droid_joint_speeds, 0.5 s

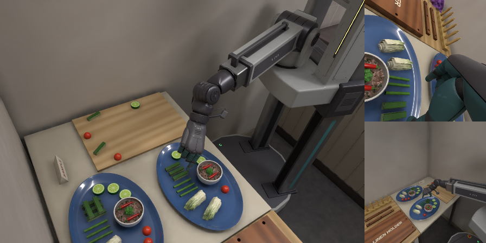R joints -29 82 35 21 -49 -59, 559 339 126, 23 -9 -97, 28 96 -3, 44, tips 15 4 122, 15 90 122, 6 36 87, -8 32 78, -18 32 70. Torso joints 702. Base. Camera 804 892 879, -25 -67 -70, -96 26 9

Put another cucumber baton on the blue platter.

[0.29, 0.02, 0.088, -0.12, 0.07, 0.08, 0.53, 0.000, 0.000, 0.000, 0.000, 0.000, 0.000, 0.000, 0.000, 0.000, 0.000, 0.000, 0.000, 0.000, 0.000, 0.000, 0.000, 0.000, 0.000, 0.000]
